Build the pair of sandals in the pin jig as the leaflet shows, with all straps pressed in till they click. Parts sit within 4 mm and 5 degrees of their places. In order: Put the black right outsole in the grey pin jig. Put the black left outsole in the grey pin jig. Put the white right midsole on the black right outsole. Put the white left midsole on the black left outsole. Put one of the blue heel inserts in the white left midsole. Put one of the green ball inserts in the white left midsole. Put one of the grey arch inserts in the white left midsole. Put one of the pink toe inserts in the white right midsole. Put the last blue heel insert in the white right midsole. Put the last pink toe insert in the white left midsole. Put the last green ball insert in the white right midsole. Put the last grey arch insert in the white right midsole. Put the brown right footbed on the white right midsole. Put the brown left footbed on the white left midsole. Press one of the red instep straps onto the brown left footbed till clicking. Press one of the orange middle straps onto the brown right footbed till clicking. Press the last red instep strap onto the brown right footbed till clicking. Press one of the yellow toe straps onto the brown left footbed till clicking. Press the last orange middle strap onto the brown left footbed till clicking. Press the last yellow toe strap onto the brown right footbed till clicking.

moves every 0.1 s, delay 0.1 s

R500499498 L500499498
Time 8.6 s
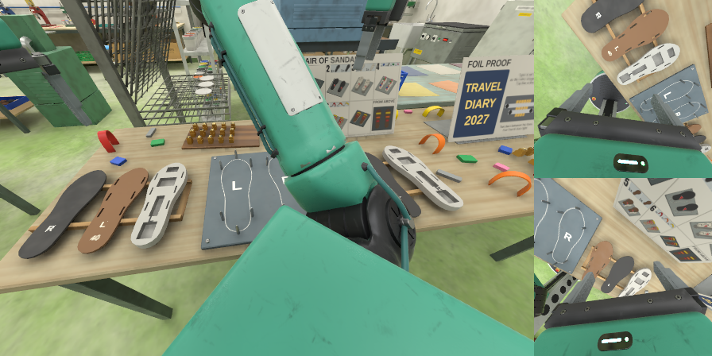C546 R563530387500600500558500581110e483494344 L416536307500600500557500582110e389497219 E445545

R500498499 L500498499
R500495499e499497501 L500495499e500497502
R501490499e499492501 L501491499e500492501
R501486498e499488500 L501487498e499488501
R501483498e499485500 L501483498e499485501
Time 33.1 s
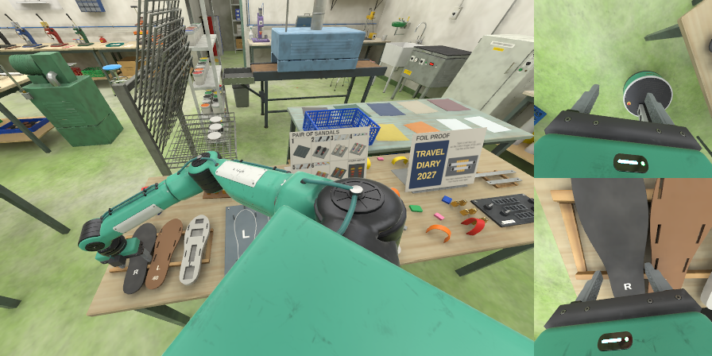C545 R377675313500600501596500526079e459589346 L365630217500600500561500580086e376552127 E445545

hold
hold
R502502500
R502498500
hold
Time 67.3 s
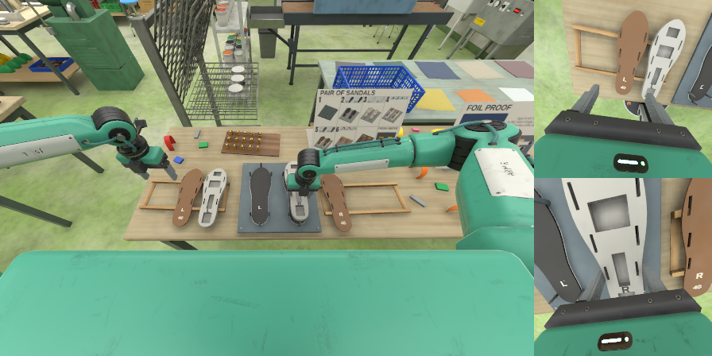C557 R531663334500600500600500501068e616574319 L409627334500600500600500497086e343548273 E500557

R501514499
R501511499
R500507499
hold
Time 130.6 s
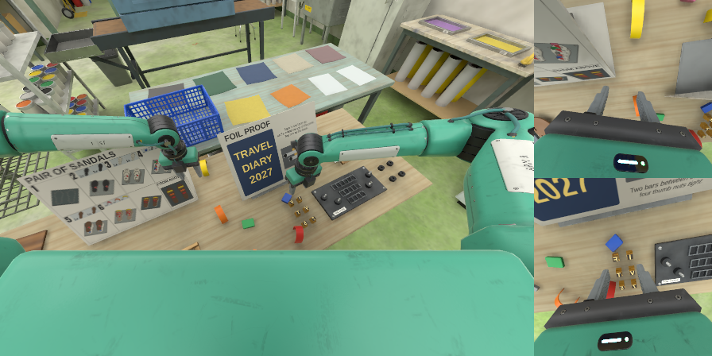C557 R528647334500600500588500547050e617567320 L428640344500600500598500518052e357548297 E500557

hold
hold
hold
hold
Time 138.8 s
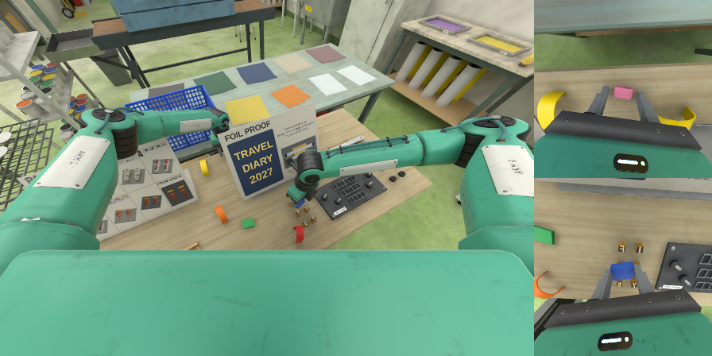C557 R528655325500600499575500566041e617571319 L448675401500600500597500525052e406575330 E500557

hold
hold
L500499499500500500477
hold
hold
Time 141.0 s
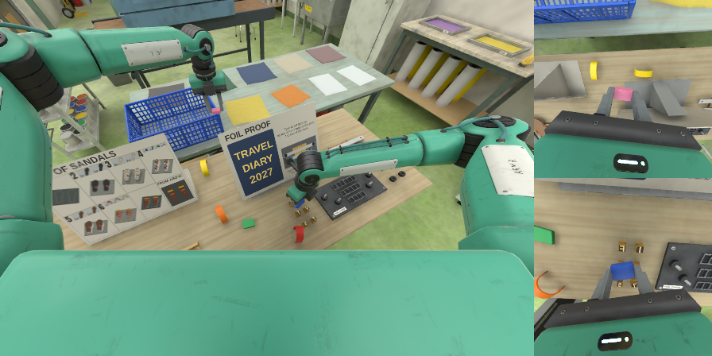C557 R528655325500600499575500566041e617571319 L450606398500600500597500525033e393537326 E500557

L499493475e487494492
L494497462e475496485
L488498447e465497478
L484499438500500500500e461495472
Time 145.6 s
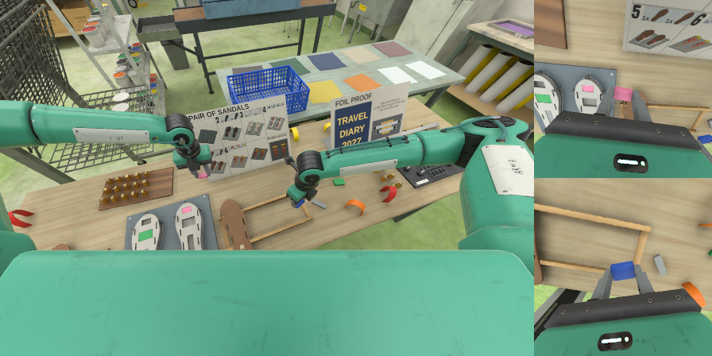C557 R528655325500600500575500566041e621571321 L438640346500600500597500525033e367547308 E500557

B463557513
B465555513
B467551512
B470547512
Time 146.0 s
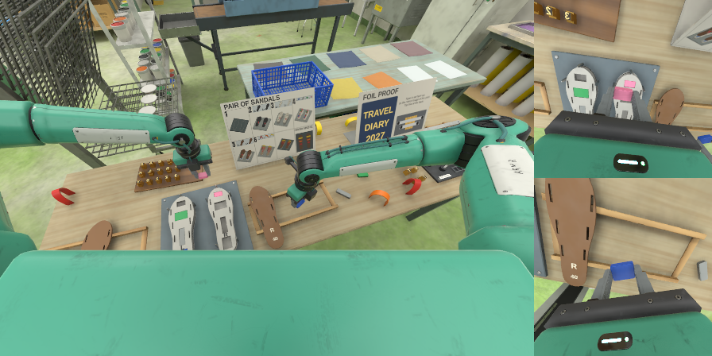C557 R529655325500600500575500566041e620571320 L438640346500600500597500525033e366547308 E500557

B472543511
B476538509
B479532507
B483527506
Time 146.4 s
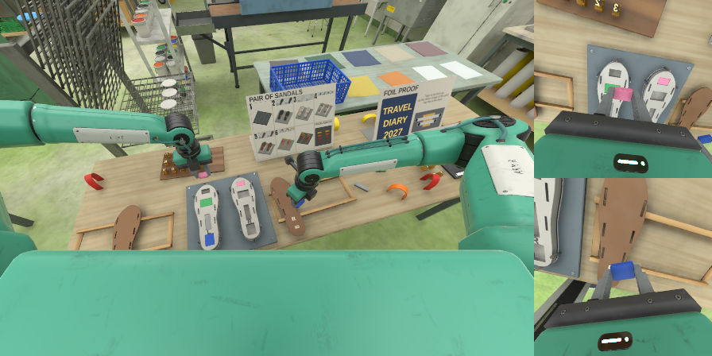C557 R529655325500600500575500566041e620571320 L439640346500600500597500525033e366547307 E500557

B486522505
B490516504
B494510503
hold
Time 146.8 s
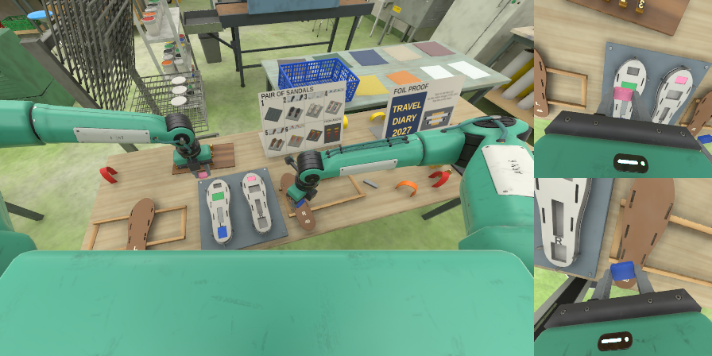C557 R529655325500600500575500566041e618571320 L439640346500600500597500525033e365547306 E500557

hold
hold
hold
hold
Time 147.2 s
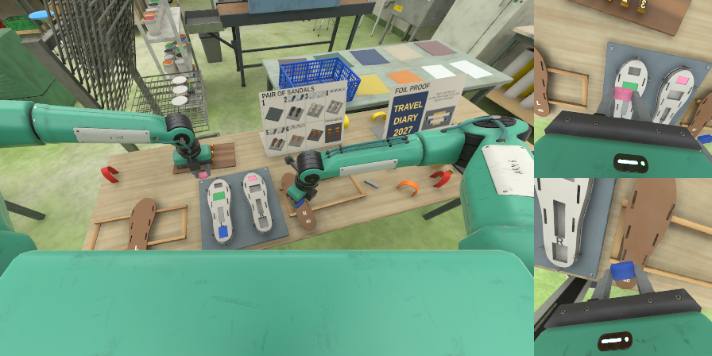C557 R528655325500600499575501566041e617571319 L438640346500600500597500525033e363547305 E500557

hold
hold
hold
hold
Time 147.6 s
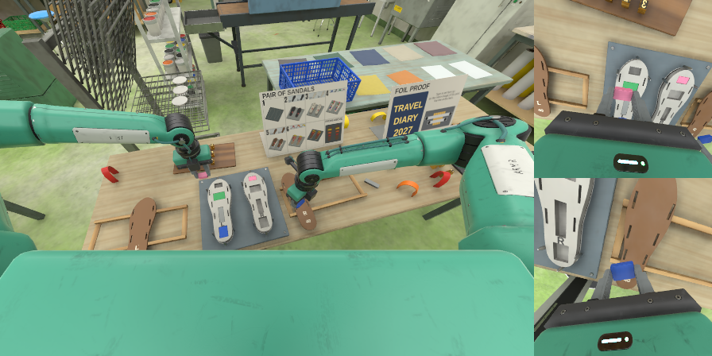C557 R529655325500600499575500566041e617571319 L438640346500600500597500525033e363547305 E500557

hold
hold
R500491499 L500491499
R500485499 L501486500
R501490499 L506493502
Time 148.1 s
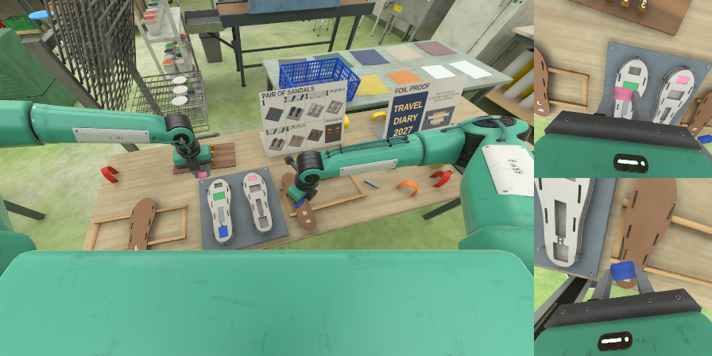C557 R528654325500600499575500566041e617570319 L438639346500600500597500525033e363547305 E500557

R501501499 L510509504
R501509499 L516529508
R500511499 L519544511
R500507499 L517548509500501500500e525524524
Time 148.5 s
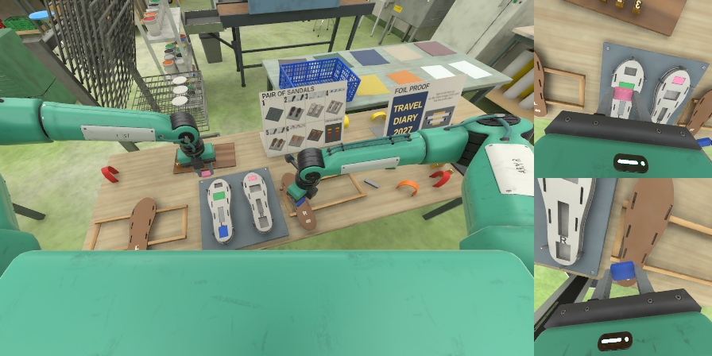C557 R529653325500600499575500566041e617570319 L442642348500600500597500525033e367549309 E500557

R500502499 L512543506
L506532502
L502520499
L500509499
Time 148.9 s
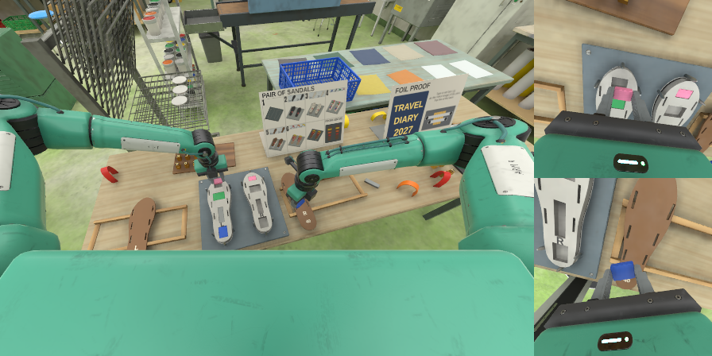C557 R528655325500600499575500566041e617571319 L447660351500600499597500524033e375558316 E500557

hold
hold
hold
hold
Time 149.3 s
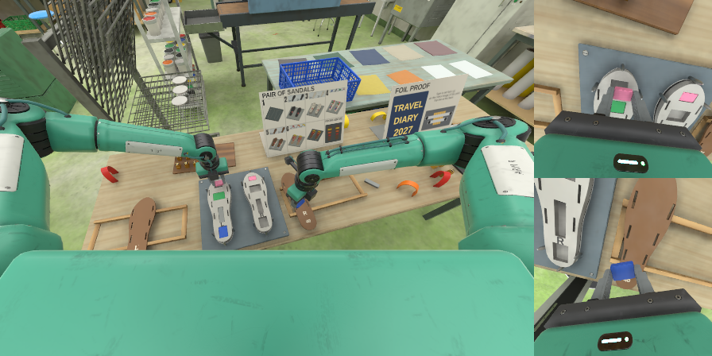C557 R528655325500600499575500566041e617571319 L447663351500600500597500524033e375560317 E500557

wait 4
L499499499
hold
hold
hold
L499500499
L497501499
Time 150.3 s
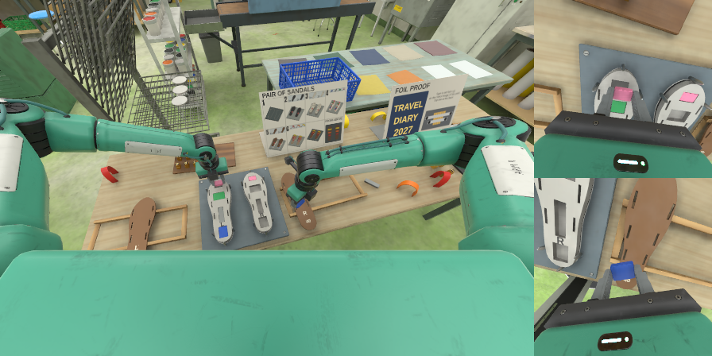C557 R528655325500600499575500566041e617571319 L447663351500600500597500524033e375559317 E500557

L496502500
L496502500
L496503500
L496504500
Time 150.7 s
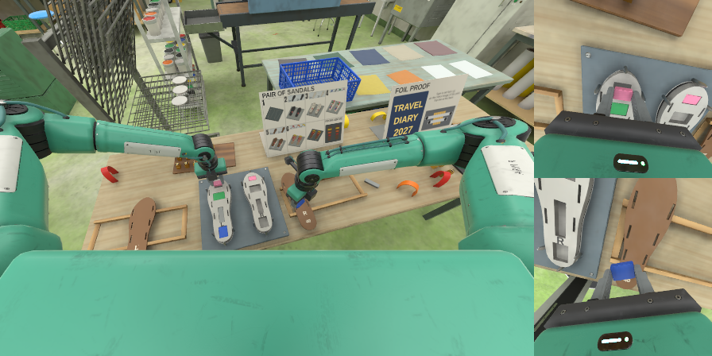C557 R528655325500600499575500566041e617571319 L445664352500600500597500524033e375560316 E500557

L498504499
L500504499
L500505499
L500504499
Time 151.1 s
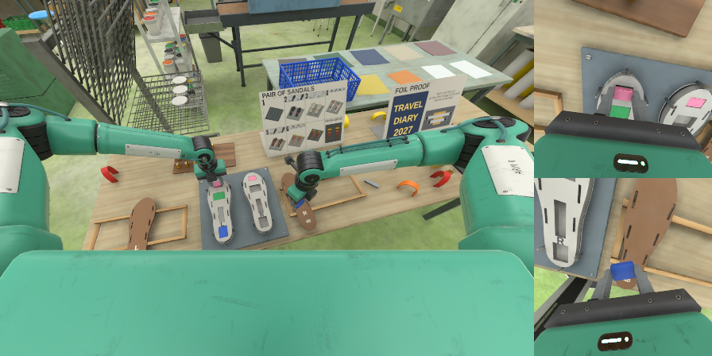C557 R528655325500600499575500566041e617571319 L445666352500600500597500524033e374561316 E500557

L500503499
L500503499
L500499499
hold
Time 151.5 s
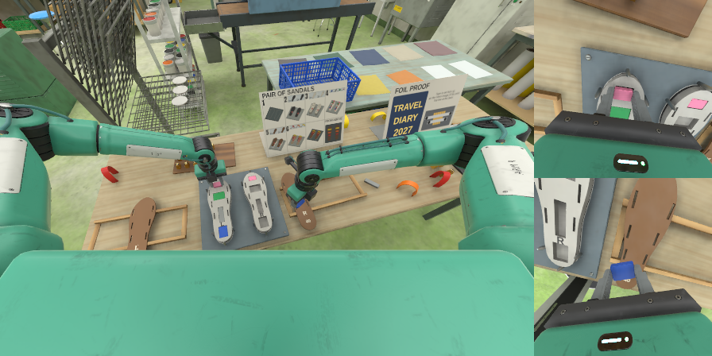C557 R528655325500600500575500566041e617571319 L444667352500600500597500524033e375562316 E500557

hold
hold
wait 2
L501495500
L501492500
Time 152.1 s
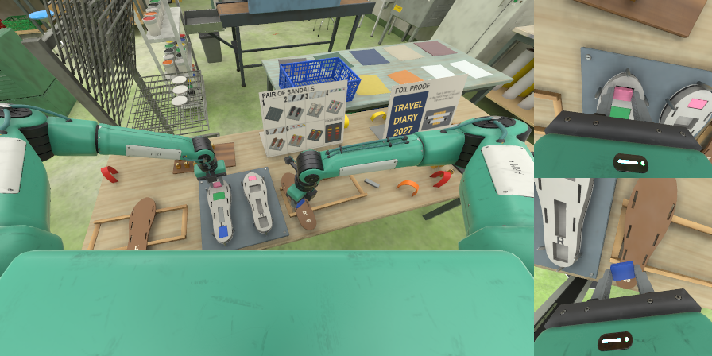C557 R528655325500600499575500566041e617571319 L444667352500600500597500524033e374562316 E500557

L501493500
hold
hold
hold
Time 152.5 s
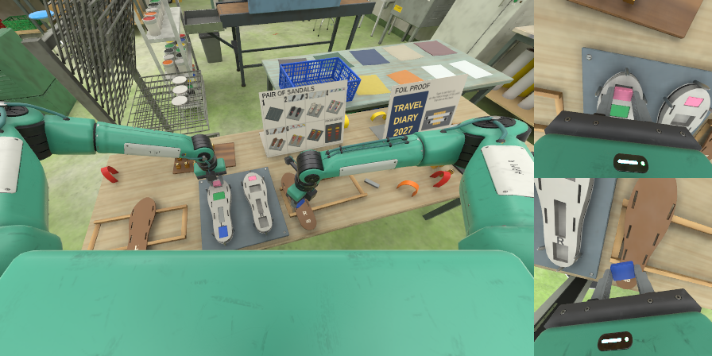C557 R528655325500600499575500566041e617571319 L445665352500600500597500524033e374561316 E500557

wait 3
L501500499500499500500
L501501499
L501503499
L501504499
L500504499
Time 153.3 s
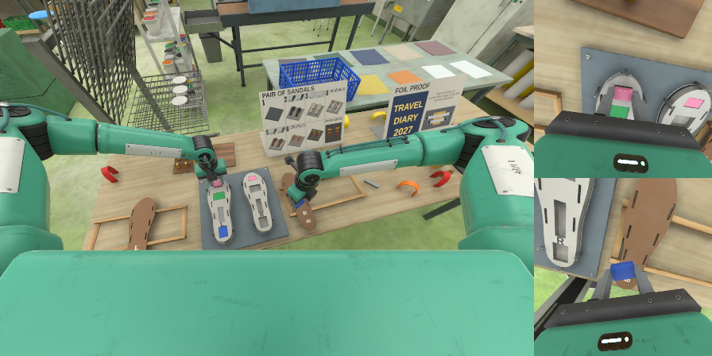C557 R528655325500600499575500566041e617571319 L445666352500600500597500525033e375561316 E500557

L500503499
L500503499
L501502499
L501501499
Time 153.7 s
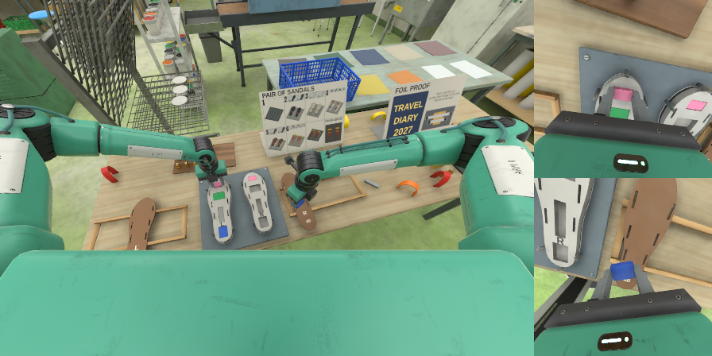C557 R528655325500600499575500566041e617571319 L445668352500600500597500525033e375562316 E500557

hold
L500499499
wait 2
L500499499501500500510
L500499499501500500509
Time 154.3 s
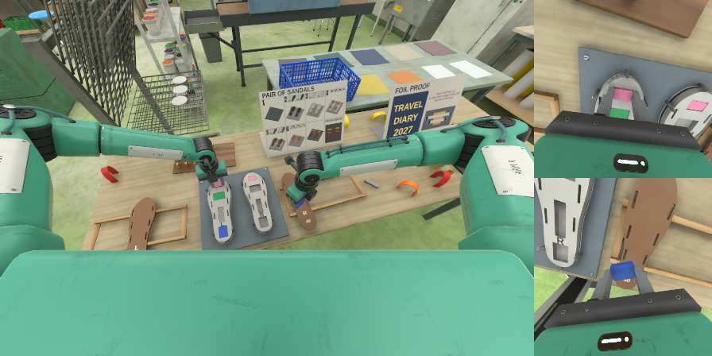C557 R528655325500600499575500566041e617571319 L445668352500600500597500525033e375563316 E500557

L500499499500500500500
hold
R500494499 L500493499
R500484499 L500483499
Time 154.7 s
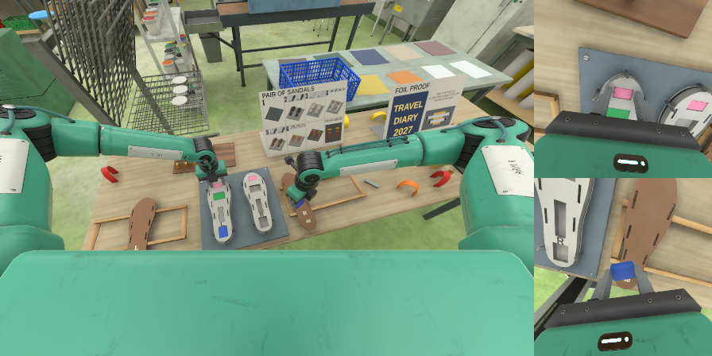C557 R528655325500600499575500566041e617571319 L445668352500600500597500525042e375563316 E500557

R496477497500496500500 L495472495500500500522
R489477493500489500500 L485466488
R479484490500481500500 L471466478500500500536
R471494486500474500500 L456472468500501500500e459482458
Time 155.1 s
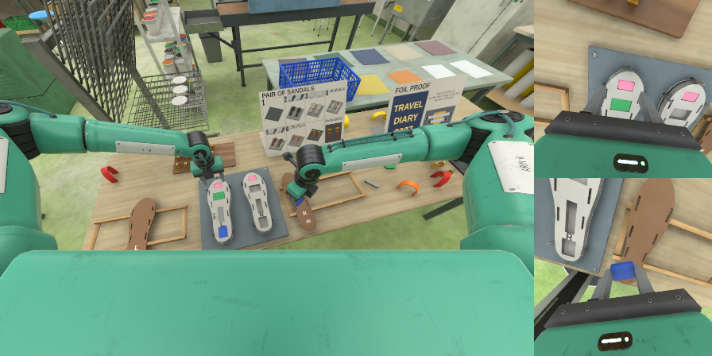C557 R526647324500600499570500571041e616568320 L442658350500600500597500525064e370557312 E500557

R467502484500470500500 L447481462e455485448
R466507483500468500500 L444488460e456494440
R466509484500468501500 L450497463e462508440
R466510484500467501500e459503516 L459505469e472513448
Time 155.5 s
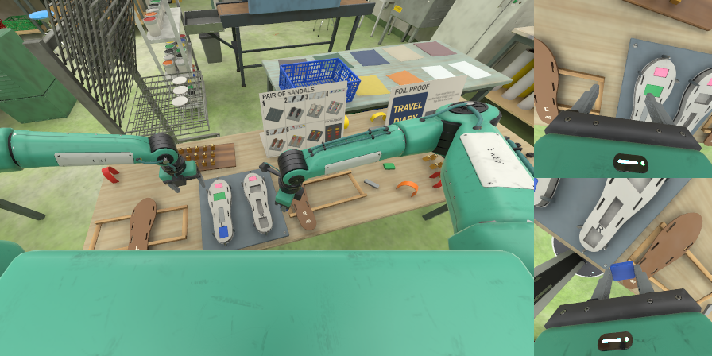C557 R514648318500600499535500594041e603568328 L422650336501600500597499524086e352552291 E500557

R468510485501469501500 L472511480500501501500
R471515486501471501500 L486514489
R477523487500477500500 L496511495
R485528492500485500500 L501504499
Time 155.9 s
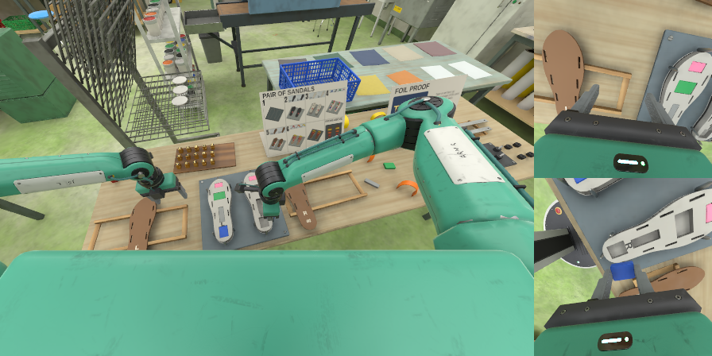C557 R500653312500600500490500599041e586570334 L409653327500600500597500523086e344556276 E500557

R493527495500492500500
R498521498
R501512498
hold
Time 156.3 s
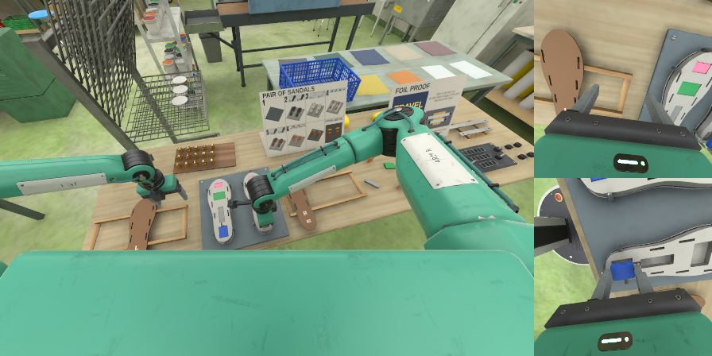C557 R495663310501600500475501597041e579577334 L409655326500600500597500523086e344556275 E500557

R501500499
hold
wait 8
R501500499
R502502499
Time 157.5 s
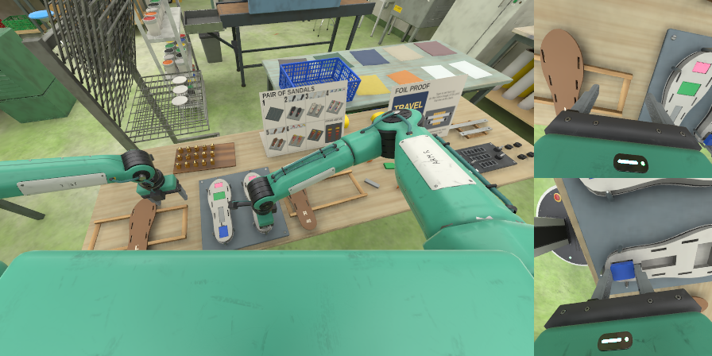C557 R495665310500600500475500597041e579577334 L409655326500600500597500524086e344556276 E500557

R502503499
R501503499
R501504499
R501504499
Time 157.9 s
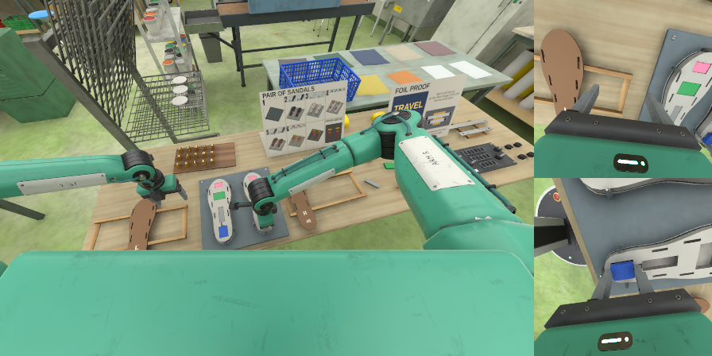C557 R496666310500600500475500597041e579578333 L409655326500600500597500524086e344556276 E500557

R501504499
R501503500
R501502500
hold
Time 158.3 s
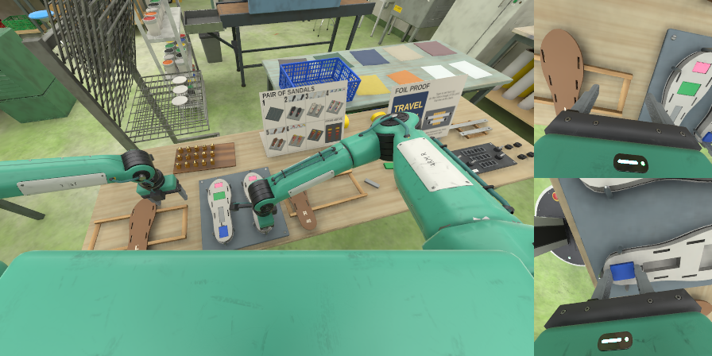C557 R496668310500600500475500597041e579579333 L409655326500600500597500524086e344556276 E500557

hold
hold
R500499499500500501510
R500499499500500501509
R501499499500500500500
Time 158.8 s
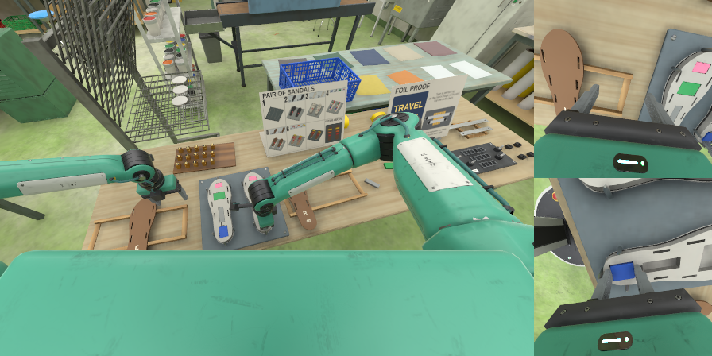C557 R496668310500600500475500597042e579580333 L409655326500600500597500524086e344556276 E500557

hold
R501494499
R501485499
R505477501500501500500
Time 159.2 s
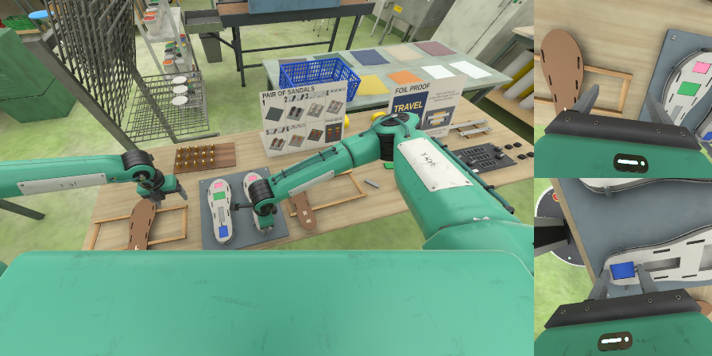C557 R496667310500600500475500597050e579579333 L409655326500600500597500524086e344556276 E500557

R512473504500504500500e513481501
R525475511500508500516e528478498
R539481518500513500500
R550488523500517500500
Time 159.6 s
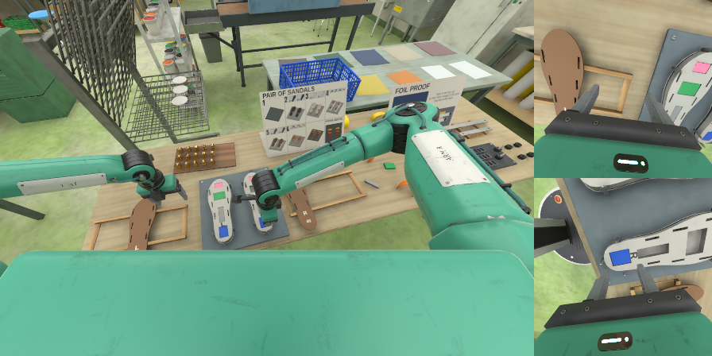C557 R501657312500600500481500598062e586572333 L409655326500600500597500524086e344556276 E500557

R554493524500518500500 L502498499
R555497525500519500500
R555499526500519500500e551489473
R554500526500519500500
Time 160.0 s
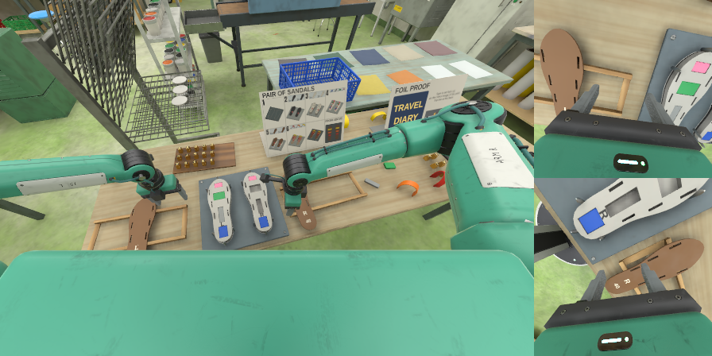C557 R522654323500600500507500600066e609567325 L409654326500600500597500523086e344556275 E500557

R554499526500518500500
R554500525500518499500
R554500525501518499500
R554500525501518500500e530493471
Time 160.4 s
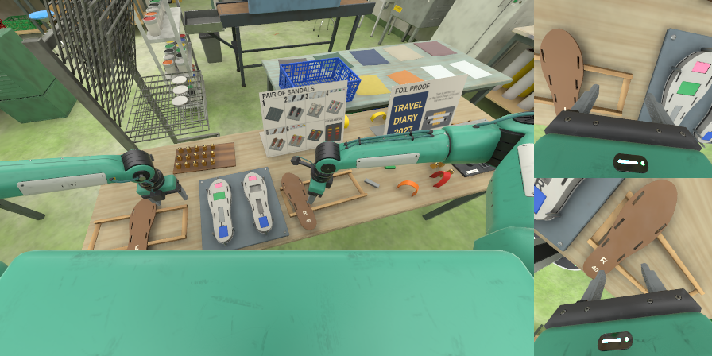C557 R545654334500600499533501594066e628564312 L409655326500600500597500523086e344556276 E500557

R555499526500519500500e526492473
R554499526500519500500e522494475
R554499525500519499500e518496478
R554500525500518499500e514498481
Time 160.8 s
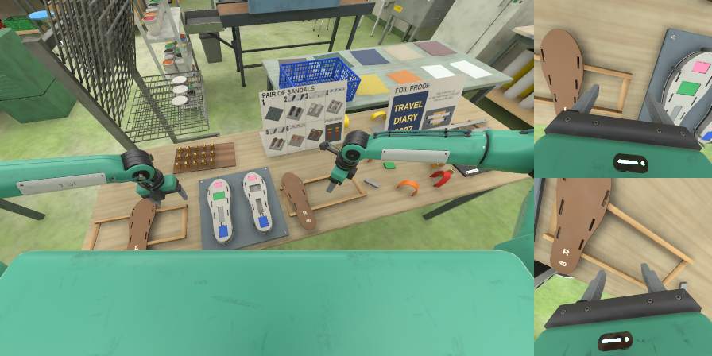C557 R567654345499600500558501582066e640561300 L409654326500600500597500524086e344556276 E500557

R555500526500519500500e512499483
R555500526500519500500e509498487
R555499526500519499500
R553498525501518499500
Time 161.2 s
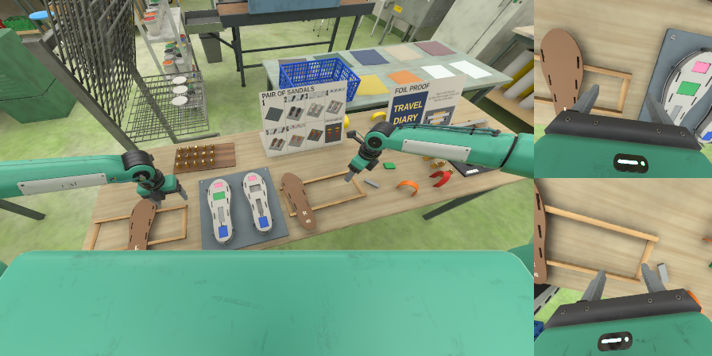C557 R590654356499600499578501563066e645560292 L409655326500600500597500524086e344556276 E500557

R554499525501518500500
R553500525500518500500
R553500526500519499500e496501506
R553501525500519499500e494502509
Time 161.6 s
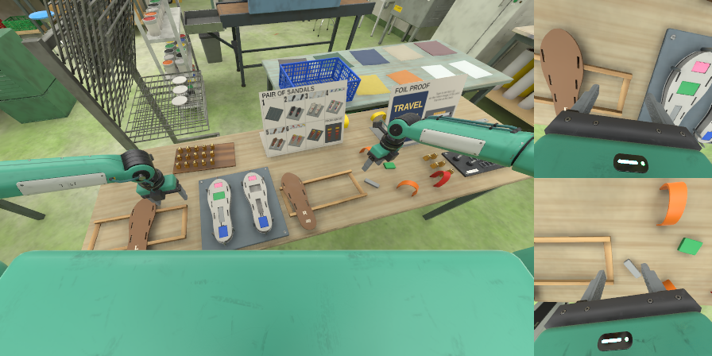C557 R613654368499600499592501540066e647561289 L409654326500600500597500524086e343556276 E500557

R553501526501518499500e492505512
R552505524501517500500e490510514
R549509523501517500500e486513518
R539515518500514499500e483517520
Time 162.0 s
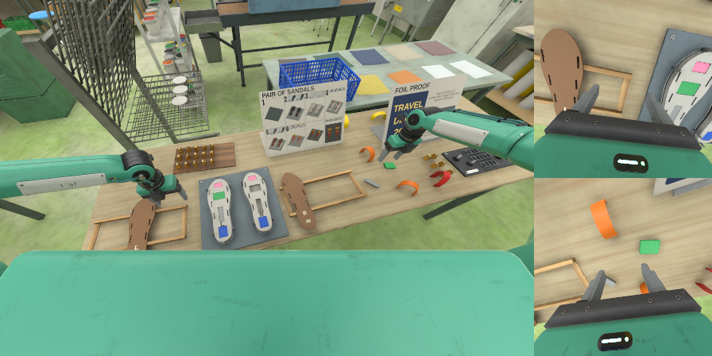C557 R635655378499600500599501514066e644562293 L409654326500600500597500524086e343556275 E500557

R526521512500509499500e482518521
R513523506500505499500
R505518502
R500511499
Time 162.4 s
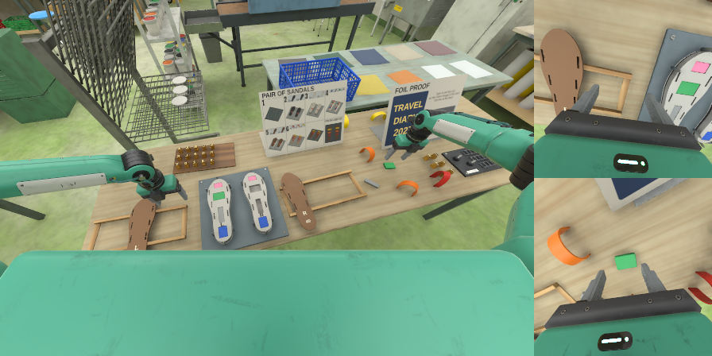C557 R647664384500600499600500499066e638569300 L409654326500600500597500524086e343556275 E500557

R499504499 L500499499
R499500499
R499499499
hold
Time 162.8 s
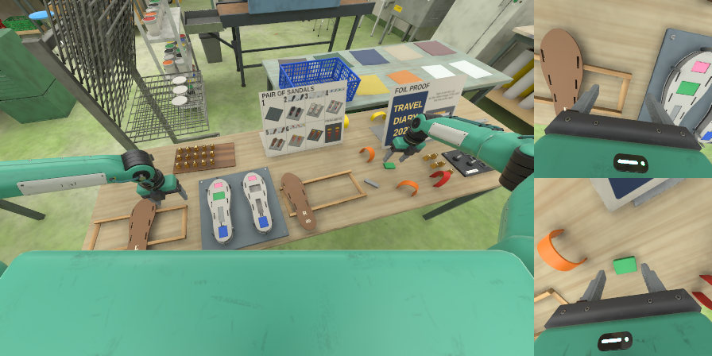C557 R648667385500600499600500499066e637571301 L409654326500600500597500524086e343556276 E500557

hold
hold
R499498499
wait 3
R501504497501499500500
R502510496501497500500
R503515496
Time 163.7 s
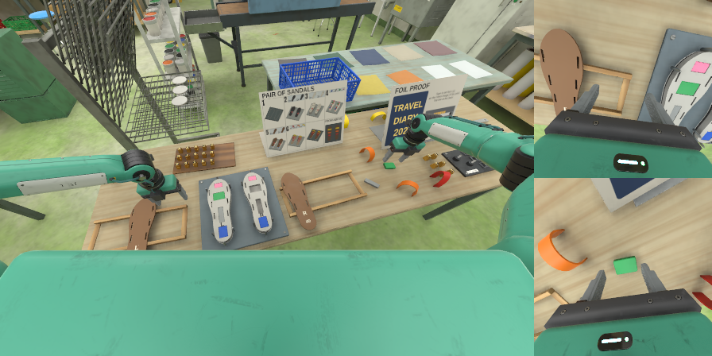C557 R648668384500600500600500499066e637572301 L409654326500600500597500524086e344556276 E500557

R502516497500498500500
R501512498
R500508498
hold
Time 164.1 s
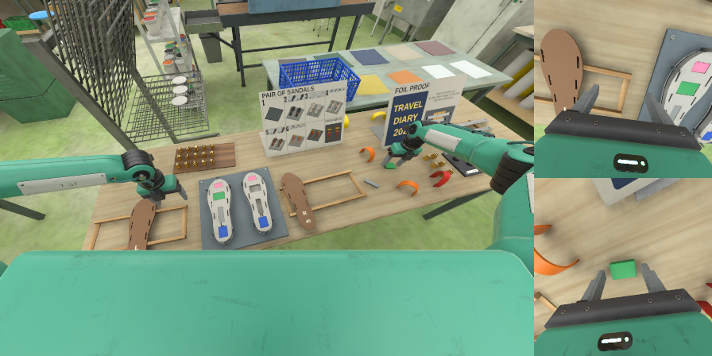C557 R649674383500600500600500503066e635576301 L409654326500600500597500524086e343556275 E500557

R499500499
R499499499500500500477
hold
hold
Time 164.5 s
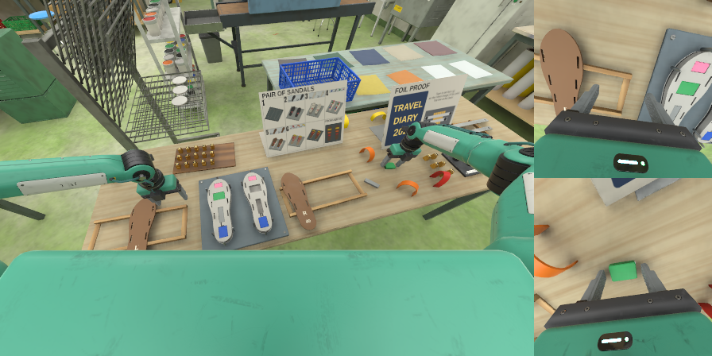C557 R649675383500600500600500502058e635576302 L409654326500600500597500524086e344556276 E500557

hold
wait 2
R499488499
R496477498
R484469495e511477494
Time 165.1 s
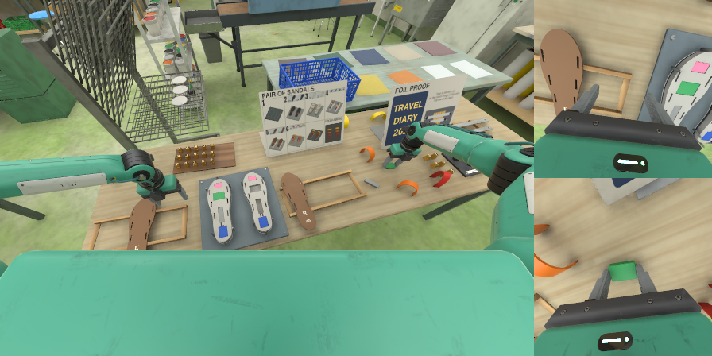C557 R648674383500600500600500502047e636575301 L409654326500600500597500524086e343556275 E500557

R468467491500499500500e513475491
R452472488500498500500e511480491
R441479486499497500500e506486495
R434486485499497501500e501491501
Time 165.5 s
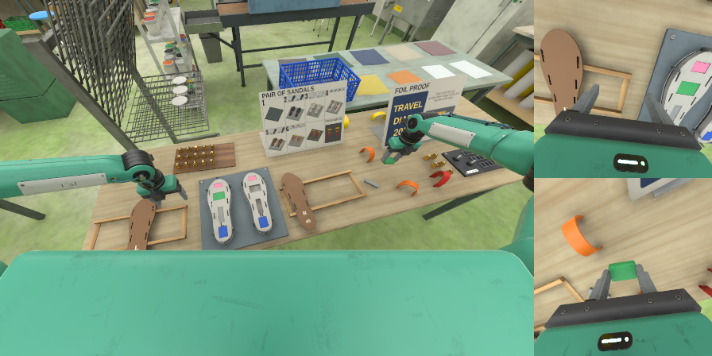C557 R637662381500600500600500504047e642566296 L409655326500600500597500524086e343556276 E500557

R434492485500498501500e497495506
R433495484500498500500e494496509
R433495484500497500500e490497514
R434496484499497501500e487498517
